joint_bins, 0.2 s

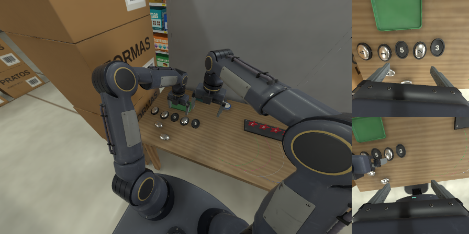R joints -45 40 -4 66 -12 88 44, 440 68 1105, 0 0 -100, 0 -100 0, 110. L joints 0 30 4 87 -24 66 8, 509 236 970, 0 0 -100, -9 -100 0, 110. Torso joints 492. Camera 43 34 1501, 58 27 -77, 42 -91 0

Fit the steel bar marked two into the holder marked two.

128 128 128 128 128 128 128 255 129 123 128 128 129 132 125 255 128
